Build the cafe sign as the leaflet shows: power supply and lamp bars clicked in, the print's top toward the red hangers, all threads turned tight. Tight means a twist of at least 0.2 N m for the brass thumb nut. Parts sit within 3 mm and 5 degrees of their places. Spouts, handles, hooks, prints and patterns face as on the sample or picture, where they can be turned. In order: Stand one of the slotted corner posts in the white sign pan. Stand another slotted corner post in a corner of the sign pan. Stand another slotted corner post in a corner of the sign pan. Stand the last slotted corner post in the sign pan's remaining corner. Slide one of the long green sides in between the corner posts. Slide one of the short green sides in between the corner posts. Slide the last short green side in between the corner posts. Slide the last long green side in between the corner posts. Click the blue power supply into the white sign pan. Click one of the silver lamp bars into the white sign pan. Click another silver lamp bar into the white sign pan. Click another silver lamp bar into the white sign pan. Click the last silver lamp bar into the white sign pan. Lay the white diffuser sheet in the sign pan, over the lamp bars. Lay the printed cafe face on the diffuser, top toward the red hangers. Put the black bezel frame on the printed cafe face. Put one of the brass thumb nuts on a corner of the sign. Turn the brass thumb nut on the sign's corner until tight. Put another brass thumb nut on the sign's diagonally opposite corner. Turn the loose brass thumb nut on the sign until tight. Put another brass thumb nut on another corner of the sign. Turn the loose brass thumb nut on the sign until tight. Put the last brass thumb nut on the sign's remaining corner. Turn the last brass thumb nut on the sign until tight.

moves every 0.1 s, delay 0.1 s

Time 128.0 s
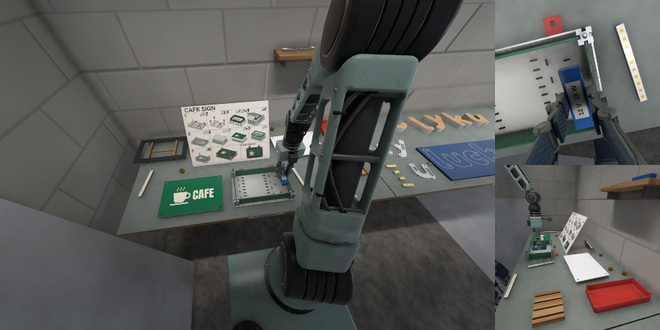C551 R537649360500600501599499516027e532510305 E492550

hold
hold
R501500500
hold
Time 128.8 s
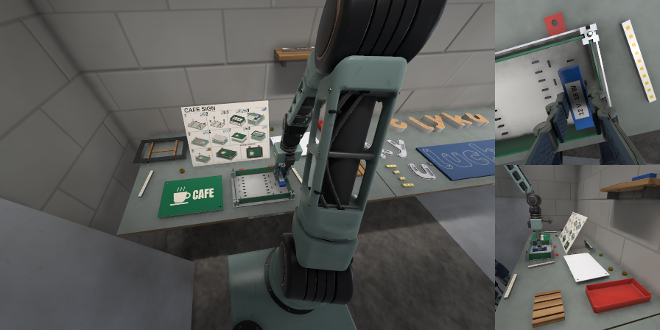C551 R535653360500600501599500514027e532511307 E492550

R500521500
R500519500
R500514500
R500510500
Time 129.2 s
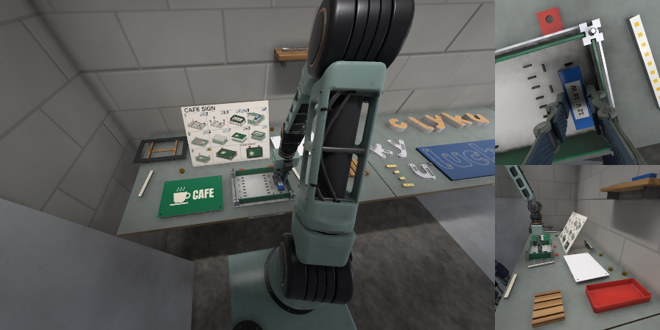C551 R535661360500600501599500514027e532516314 E492550

R500508500
R500509500
R500513500
R500515500
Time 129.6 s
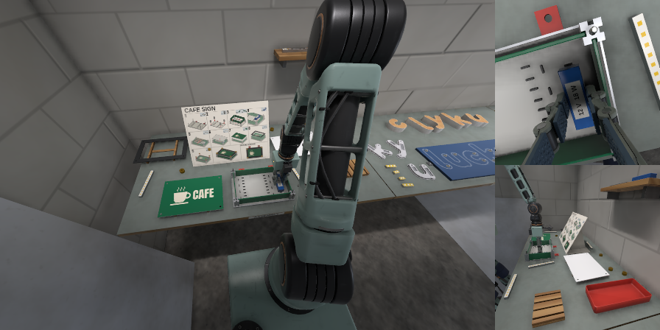C550 R535663361500600501599500514027e532517317 E492550

R500517500
hold
R500517500
R500501502
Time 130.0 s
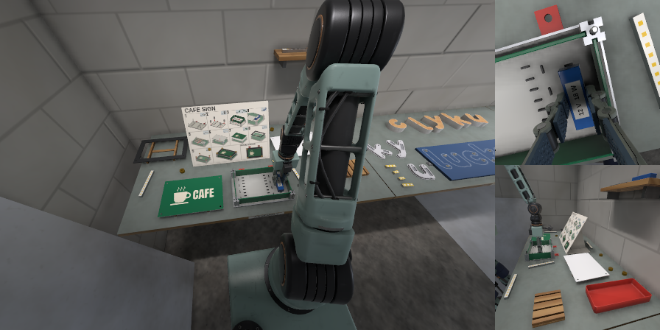C550 R535663361500600501599500514027e532518317 E492550

hold
hold
hold
hold
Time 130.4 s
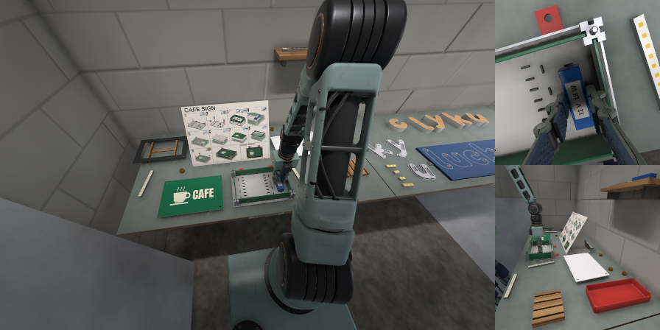C551 R535663360500600501599500514027e532517316 E492550

hold
R500500501
R500499501
hold
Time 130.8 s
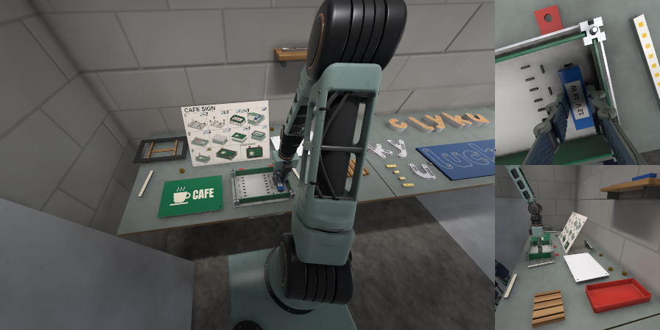C551 R535663360500600501599500514027e532517316 E492550

hold
hold
R500500501500500500510
R500501501500500500505
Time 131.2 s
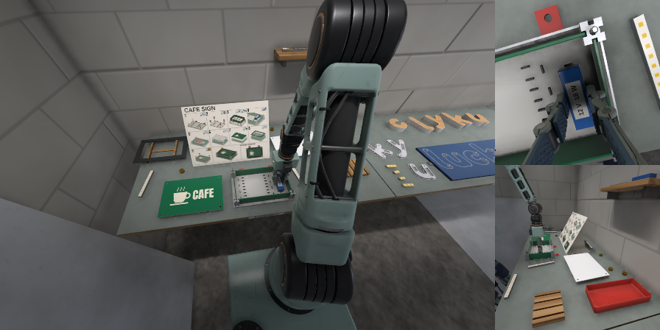C551 R535663360500600501599500514027e532517316 E492550

hold
hold
hold
hold
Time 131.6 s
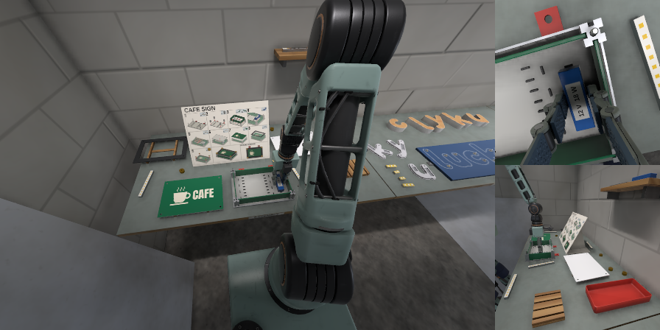C551 R535663360500600501599500514032e532517316 E492550

hold
hold
R500494500
R501486500
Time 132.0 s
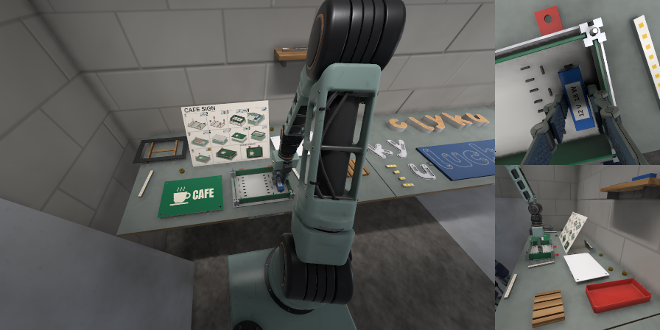C551 R535663360500600501599500514032e532517316 E492550

R504477500
R510471502500498500500
R520474505499496500500
R531482507499494500500
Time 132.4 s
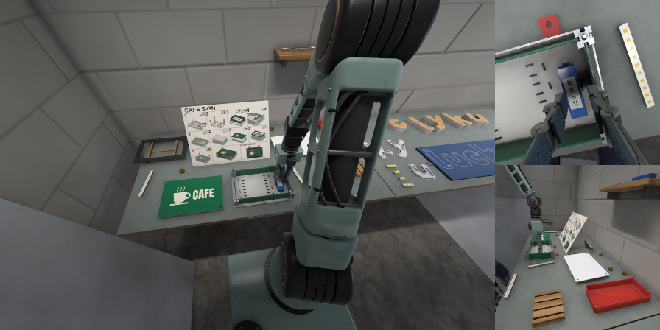C551 R538652361500600501599500516032e533513309 E492550

R541495508500492500500
R545505509500491500500
R541513509500492500500
R532518507500494500500
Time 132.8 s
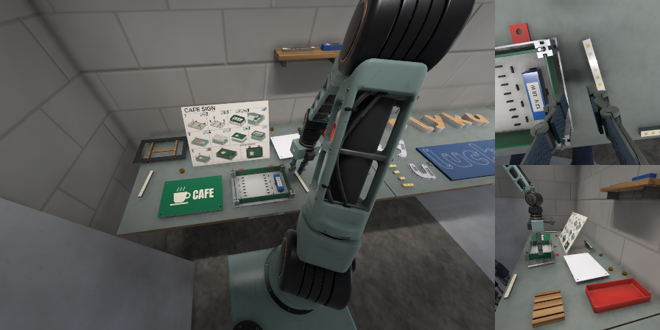C551 R556651365500600500596500527032e541514309 E492550

R520517504500496499500
R509513502
R502506501
hold
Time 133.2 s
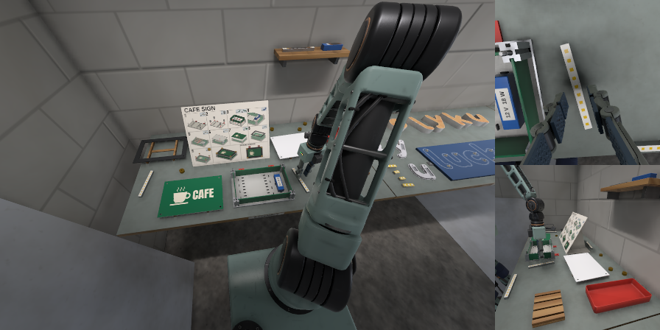C551 R563657367500600500595500532032e547519314 E492550

hold
hold
R500505500
R500511500
R500515500
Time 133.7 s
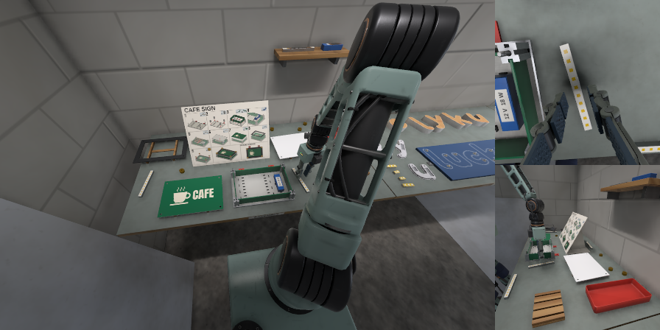C551 R563658367500600500595499532032e547519315 E492550

R500516500
R500514500
R500510500
R500506500
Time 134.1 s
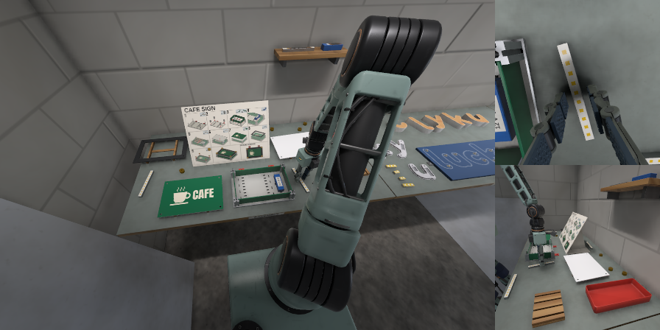C551 R563665367500600500595499532032e548523319 E492550

hold
hold
R500499500500500500468
hold
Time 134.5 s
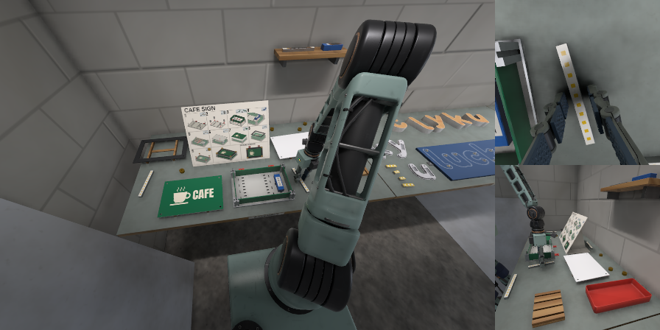C551 R563666367500600500595499532032e549524320 E492550

hold
hold
hold
hold
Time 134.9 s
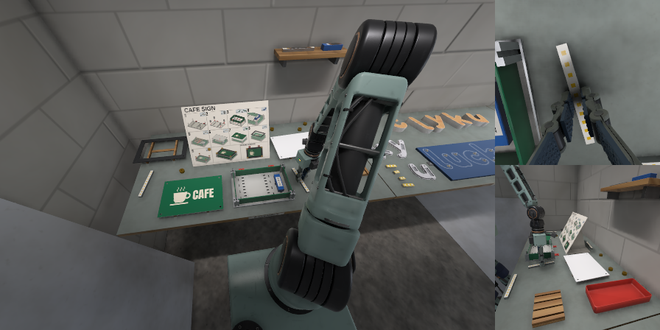C551 R563666367500600500595499532013e549523320 E492550

hold
hold
R499493500
R498484500500499500500
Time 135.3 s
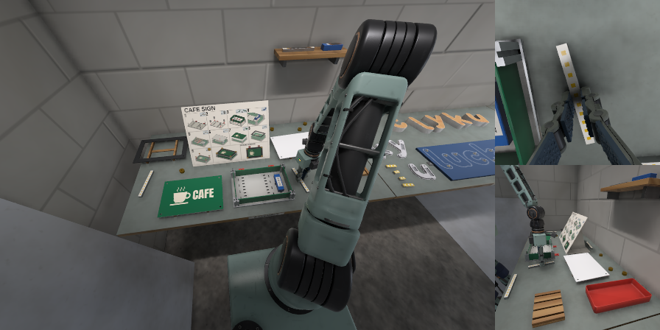C551 R563666366500600500595500532012e549523320 E492550

R494471498500496501500
R490463496500492501500
R483459492499487501500
R477461490498483501500
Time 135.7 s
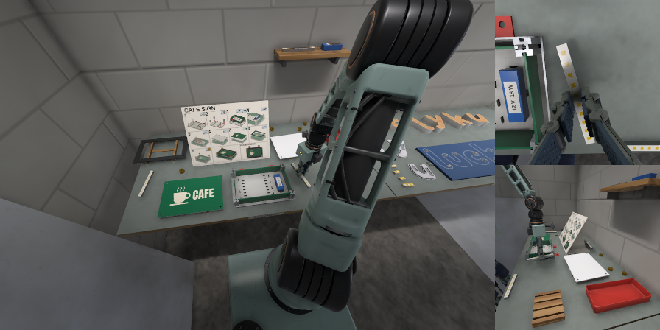C551 R560653365500600501592500540012e546517312 E492550

R475468490498482502500
R475475490498482502500
R475480490499481502500
R474484490499481502500
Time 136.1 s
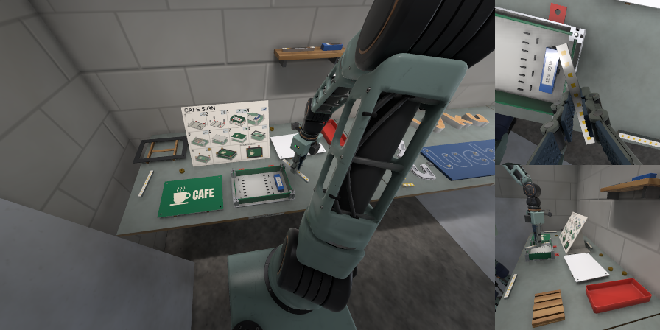C551 R549639361498600498578502563012e541509301 E492550

R474487490498482502500
R475489490498482501500
R475492490498481501500
R474494489498481501500
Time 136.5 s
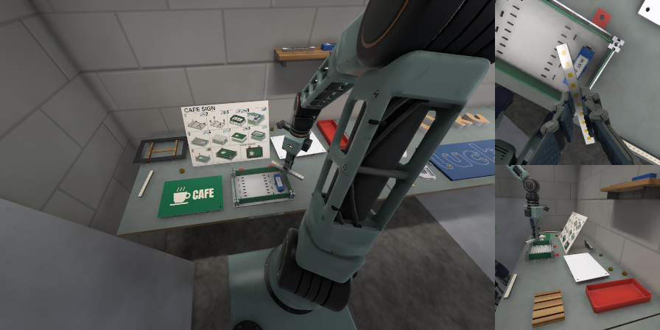C551 R538634356498600496557505582012e538506294 E492550

R475496490498482501500
R475498490498482501500
R475501489498481501500
R475503490498482501500
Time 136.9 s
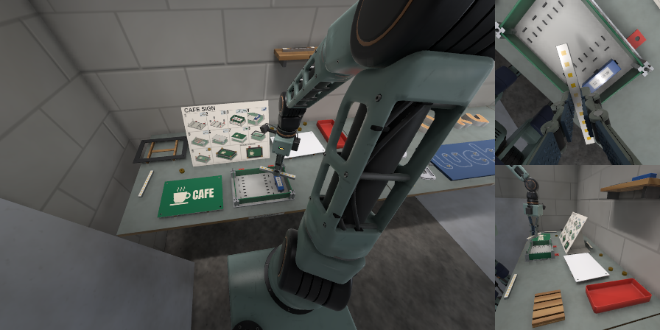C551 R527632351498600492532508595012e535505292 E492550

R475507490498482501500
R475512489498482501500
R475519489498481501500
R476525491499483500500
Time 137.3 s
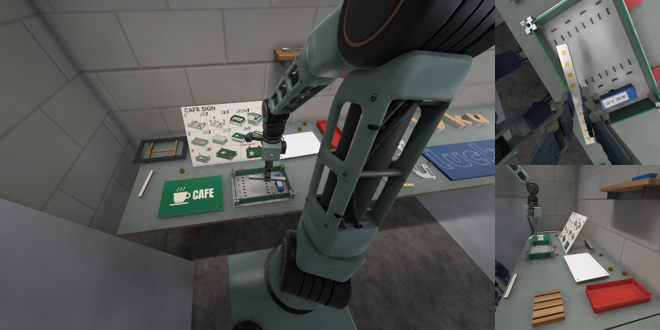C551 R516637346500599489504511599012e533505294 E492550

R482531493499487500500
R488533495499491500500
R494526497500495501500
R497517499
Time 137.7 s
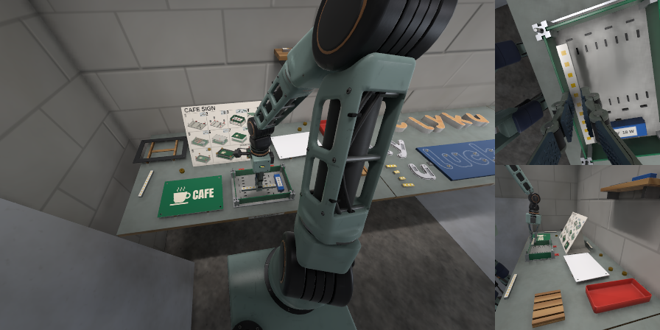C551 R509650343503599487486513598012e531510304 E492550

R499508499
hold
hold
hold
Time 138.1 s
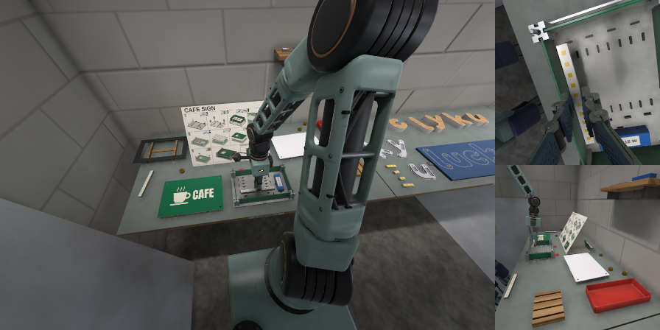C551 R509653343502599488486512598012e531512308 E492550

R501507500
R502515500
R501520500
R500519501
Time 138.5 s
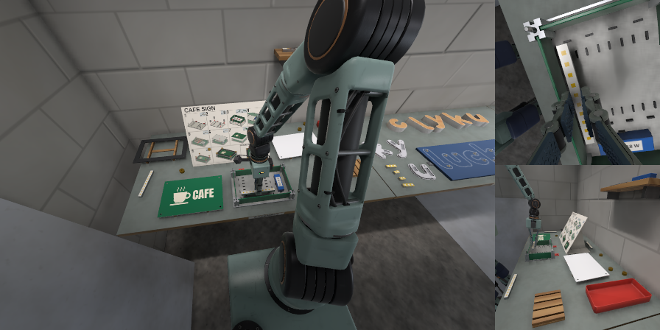C551 R509657343502599488486513598012e531513310 E492550

R500516500
R500514499
R500511500
R500509500500500499500
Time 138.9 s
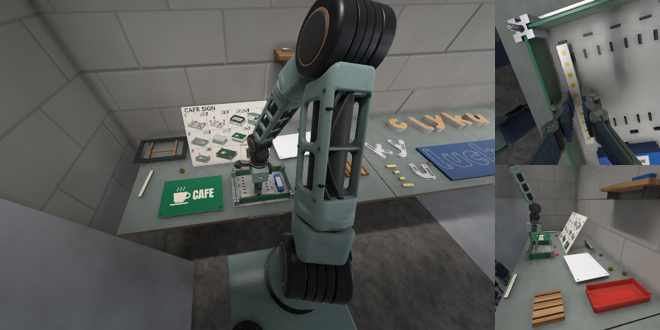C551 R509664344502599488486512598013e530517316 E492550

R501510499
R501512499
R501514499
R501516499
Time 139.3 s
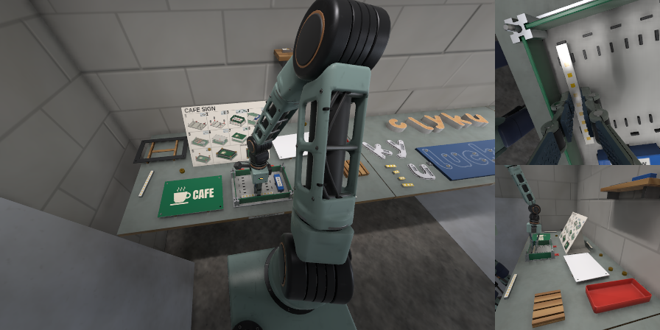C550 R509665344502599489486511598013e529518318 E492550

R501516499
hold
hold
R501511500
R501506500
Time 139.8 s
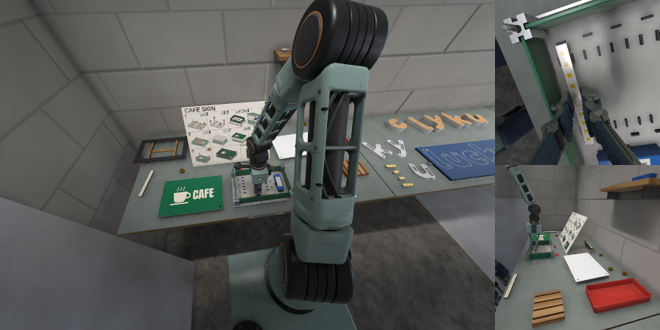C550 R509665344503599489486511598013e528518318 E492550

R501502500
R501498500
R501497501
hold
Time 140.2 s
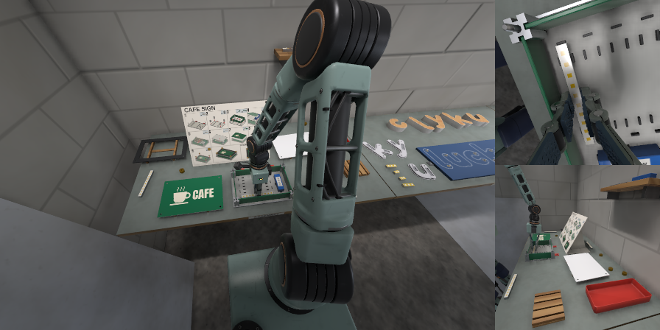C551 R509665343503599489486511598013e529518317 E492550

hold
hold
R501499500499500500510
R501500500499500500504
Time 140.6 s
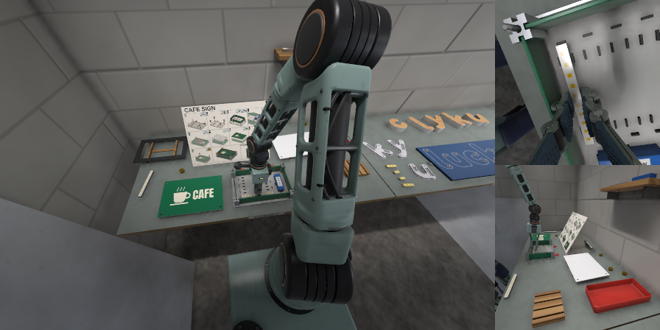C551 R509665343503599489486512598013e529518317 E492550

R500501500
R499501500
hold
hold
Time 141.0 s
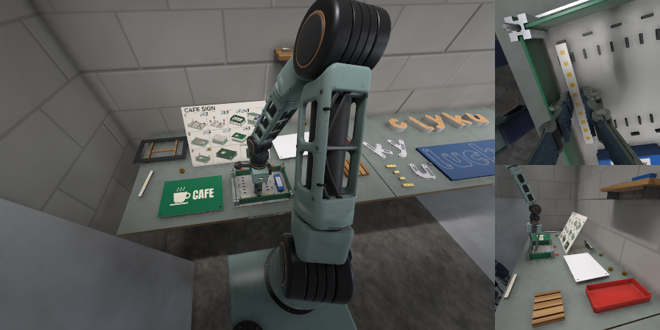C551 R509665344503599488486512598017e529518317 E492550

hold
hold
R500493500
R500484500
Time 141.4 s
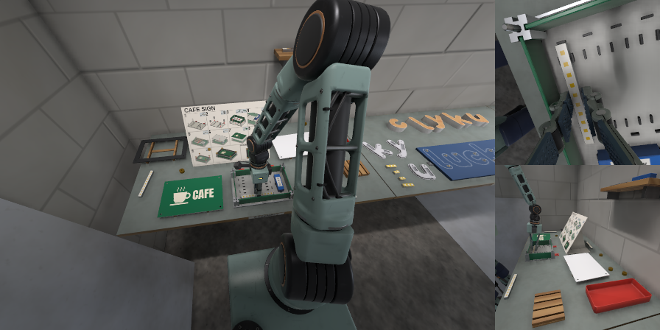C551 R509665343503599488486513598017e529518317 E492550

R500474500
R498470501500499499500
R486474502501496499500
R473483503501492498515
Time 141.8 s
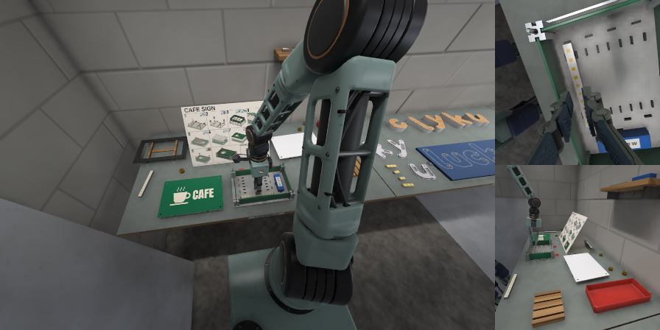C551 R508653344503599488485512598017e530513309 E492550

R460490504501488497500
R451493506502485496500
R446495506503483496500
R446496506503483496500
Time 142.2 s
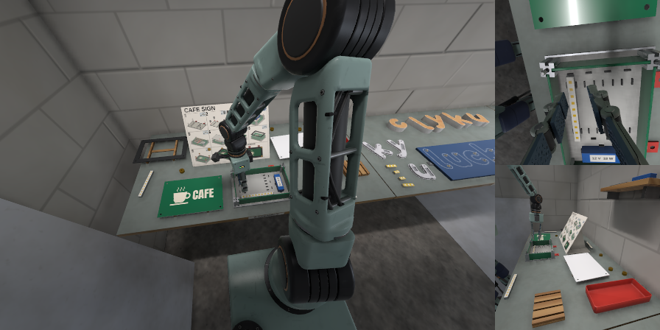C551 R490649345510599492467511594032e522512308 E492550

R446497507503484497500
R445499507503484497500
R446500506504483498500
R446500506504483498500
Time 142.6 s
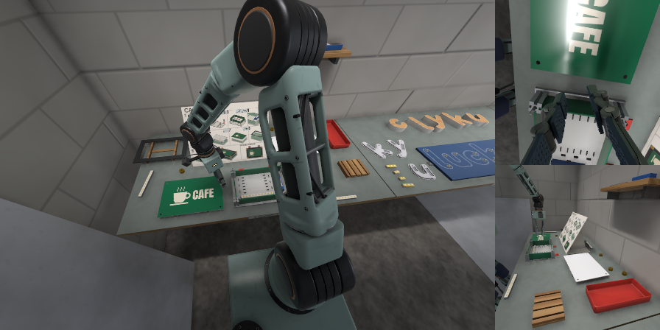C551 R466648348517599500445509583032e509517312 E492550

R446500507504483498500
R445500507505483498500
R446501506505484499500
R446502506505484499500
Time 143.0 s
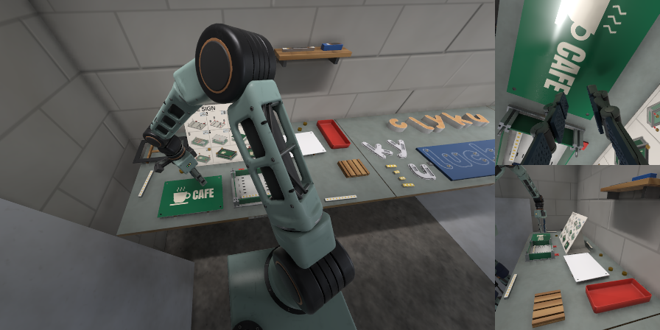C551 R443647350519598511426507567032e494524315 E492550

R446503507505484499500
R446503507505483500500
R446503506505483500500
R445503506505483500500
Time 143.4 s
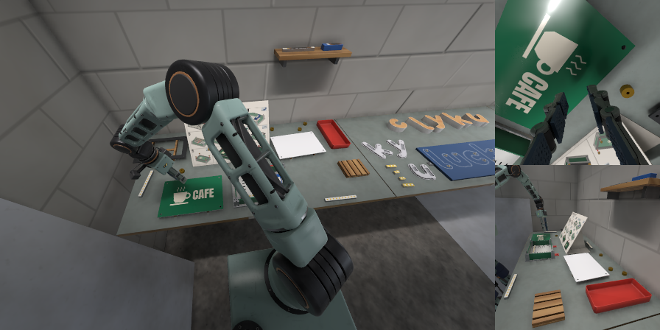C551 R419648353517596522412505547032e480534315 E492550

R446504507505483501500
R445505507506483501500
R446507507506483501500
R446508506505484502500
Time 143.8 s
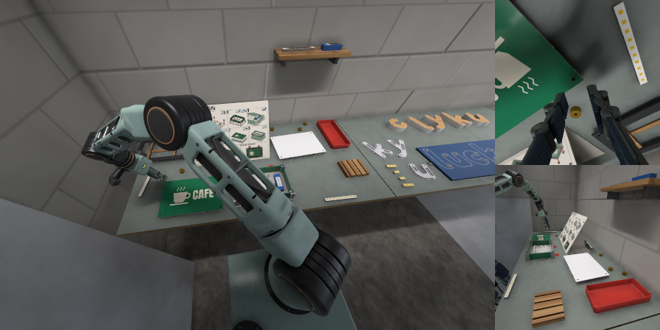C551 R395650355511594532403503525032e467547313 E492550

R451509506504485502500
R459510506504487502500
R472511504503491502500
R485509503502495502500
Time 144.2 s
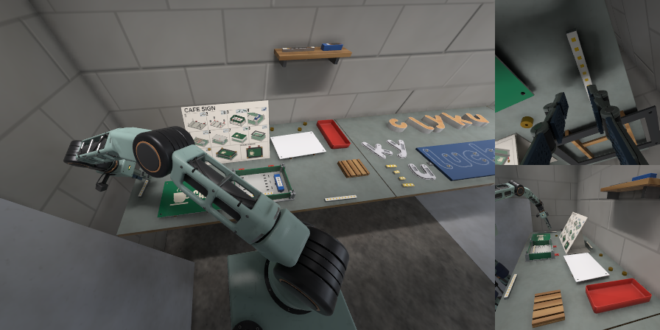C551 R376654357503592538400501505032e456562309 E492550

R493505502
R498502501501499501500
hold
hold
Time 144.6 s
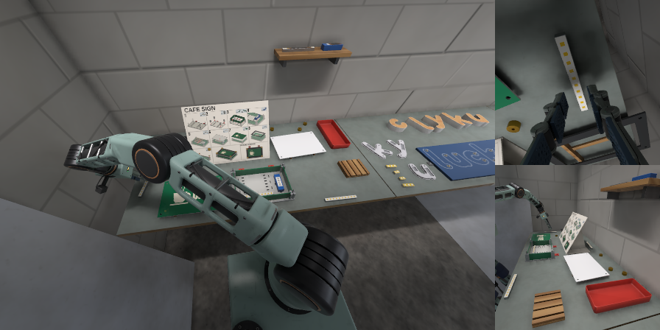C551 R374656358500592540400500501032e454566308 E492550

hold
hold
R500505500499500500500
R499511500
R499516500
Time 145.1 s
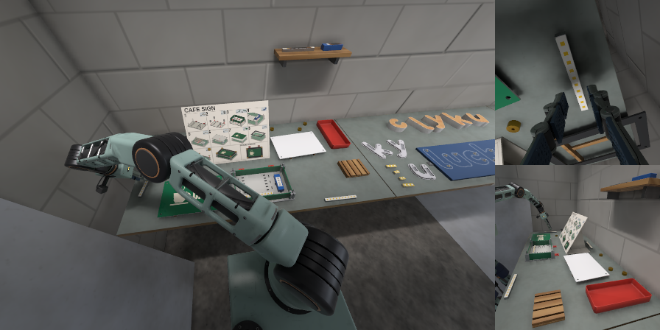C551 R373657358500592539400499501032e454566308 E492550

R500517499
R501515499
R500510500
R499506500
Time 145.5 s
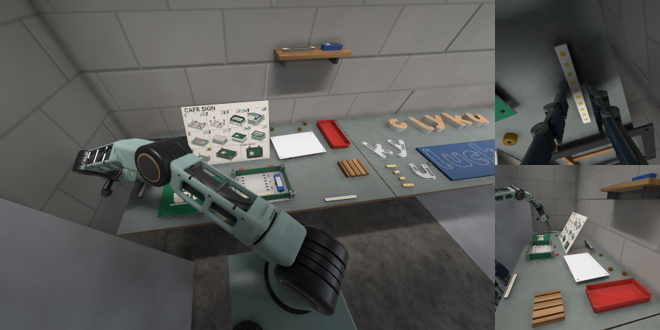C551 R373663358500592539400499501032e453570308 E492550

hold
R500500500
R500499500500500500468
hold
